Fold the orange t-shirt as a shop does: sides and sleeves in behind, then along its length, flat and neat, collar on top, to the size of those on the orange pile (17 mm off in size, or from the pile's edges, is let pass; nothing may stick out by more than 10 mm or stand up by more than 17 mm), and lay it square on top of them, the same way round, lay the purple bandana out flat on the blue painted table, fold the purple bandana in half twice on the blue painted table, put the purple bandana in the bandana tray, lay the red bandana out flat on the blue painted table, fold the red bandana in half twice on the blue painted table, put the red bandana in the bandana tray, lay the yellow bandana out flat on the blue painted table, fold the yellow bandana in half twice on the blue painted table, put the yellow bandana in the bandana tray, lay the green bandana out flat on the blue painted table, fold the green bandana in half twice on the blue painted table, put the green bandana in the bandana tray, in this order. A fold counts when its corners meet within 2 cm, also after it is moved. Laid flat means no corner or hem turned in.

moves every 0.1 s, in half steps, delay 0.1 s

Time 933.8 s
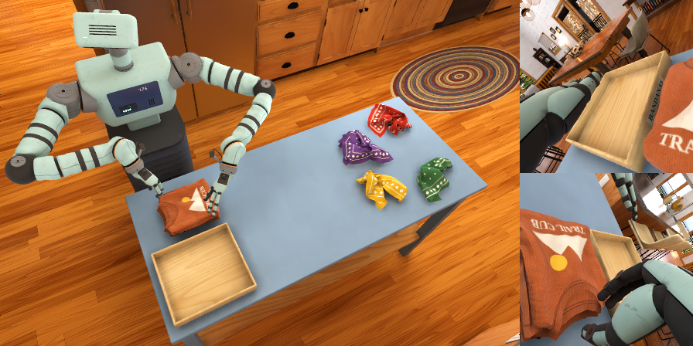C556 R401781414497600492581498442031t513518605i517561605m504561605e317725398 L461784408489597481518521596025t546413562i522379581m504371586e502737506

R494498470502534498500 L505486495510462499500
R495498472502532498500 L505488495510464499500
R497496472502532498500 L503490496510464499500
R497498472502532498500 L505488495508464499500
R497498474502530498500 L505488495508466499500
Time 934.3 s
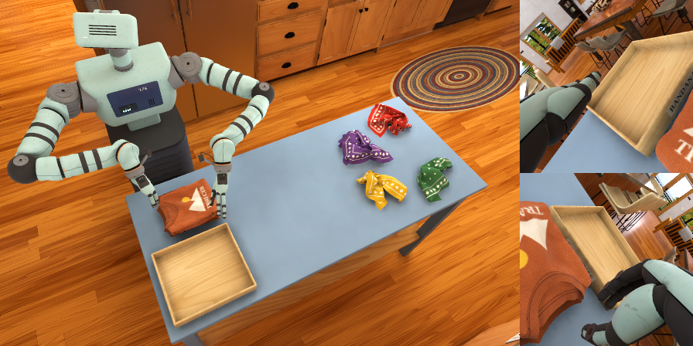C556 R401782405497600496559498419030t513518605i517561605m504561605e319724398 L463782407495599487483512598025t546413562i522379581m504371586e500737500

R497496476502530498500 L503490496510468499500
R497496476502528498500 L503492496510470499500
R497498476502526498500 L503490496508472497500
R497498478502524498500 L503492496508474497500
R496496482502522498500 L504492498506476499500
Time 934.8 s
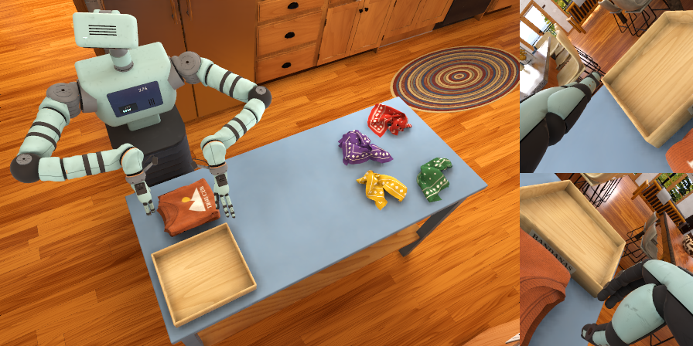C556 R400782398499600499535499406030t513518605i517561605m504561605e322723398 L465780405499600494456505590025t546413562i522379581m504371586e497734492

R496496486500518498500 L502492498506480499500
R499496488500516498500 L502494500506484499500
R499496490502512500500 L500494500504486500500
R497498492502508500500 L500494500502490500500
R498498496500506500500 L500496500502494500500
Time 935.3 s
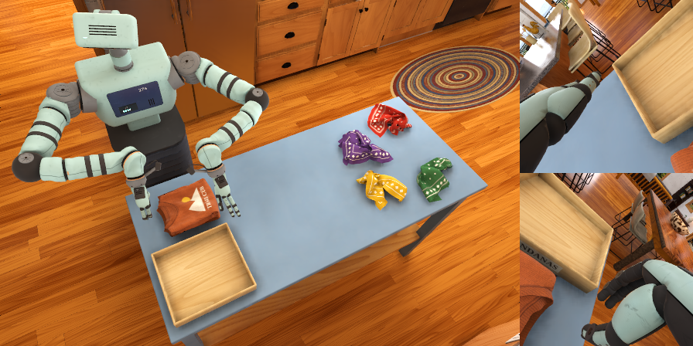C556 R400782394500600501520501402030t513518605i517561605m504561605e324722398 L466779404500600499441500581025t546413562i522379581m504371586e494732487

hold
L498496502500498500500
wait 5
R498496502
hold
hold
hold
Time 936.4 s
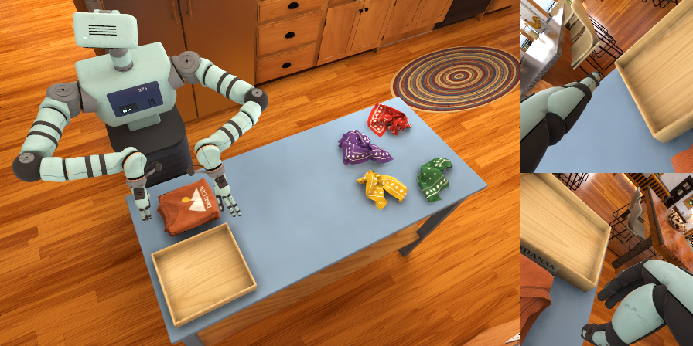C556 R400781393500600500518500402030t513518605i517561605m504561605e324721398 L466779404500600500439500579025t546413562i522379581m504371586e494732486

Lt505503502i500502503m500501501
Lt518520513i498509510m500507507
Lt517545528i497517515m500517513
Lt496568538i496524518m500528516
Lt458579532i497524514m500528513
Lt453560518m500520508
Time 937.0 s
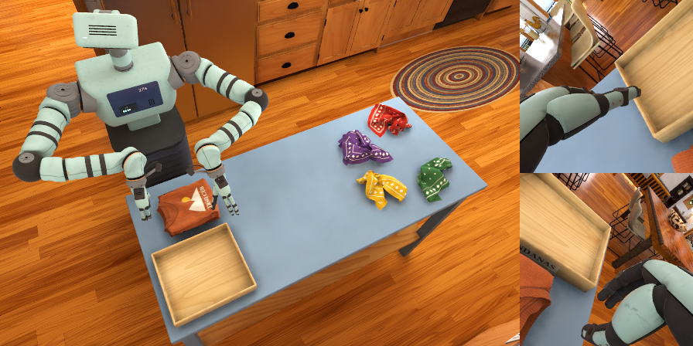C556 R400781393500600500518500402030t513518605i517561605m504561605e324721398 L466779404500600500439500579053t560460594i519398598m504392601e494732486

Lt465535504i499509504m500513503
Lt481517497
Lt492508498
Lt495504499
B500502500
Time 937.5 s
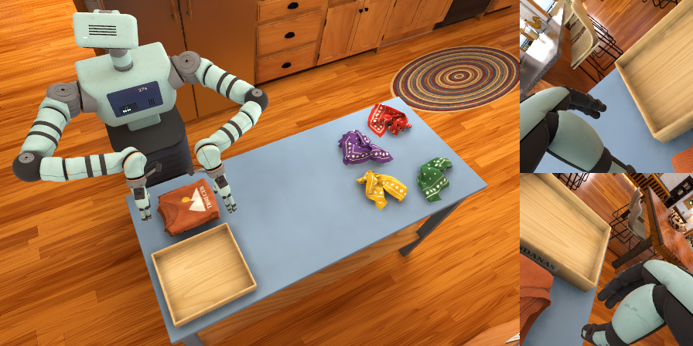C556 R400781393500600500518500402030t513518605i517561605m504561605e324721398 L466779404500600500439500579081t514510603i518411604m504410605e494732486

Lt499500500 B500507500
L500498502 B500512500
R505496505 B500518500
B500524500
B500529500
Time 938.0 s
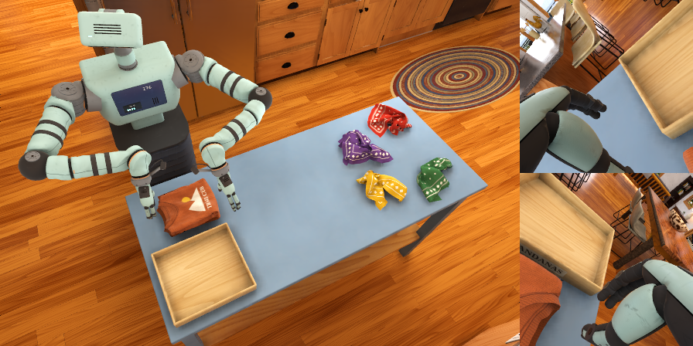C556 R405782396500600501518501402030t513518605i517561605m504561605e329721400 L471779407500600500439500579081t513511603i518411604m504410605e498732488

B500534500
B500538500
B500543500
B500548500
B500552500
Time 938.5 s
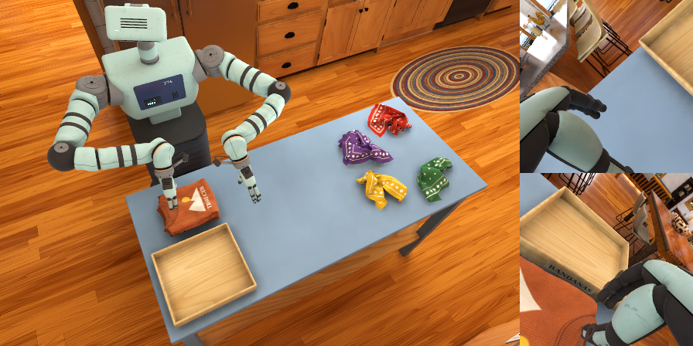C556 R424782405500600501518501402030t513518605i517561605m504561605e347721409 L490779416500600500439500579081t513511603i518411604m504410605e516732496

B500555500
B500559500
B500562500
B500565500
B500567500
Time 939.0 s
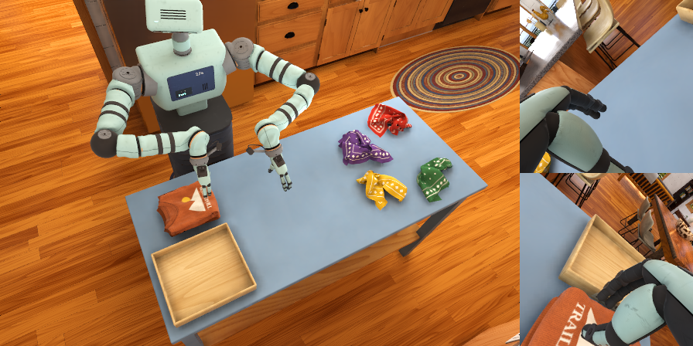C556 R453781419500600500518500402030t513518605i517561605m504561605e375721422 L520779430500600500439500579081t513511603i518411604m504410605e544732510

B500569500
B500571500
B500572500
B500573500
B500573500
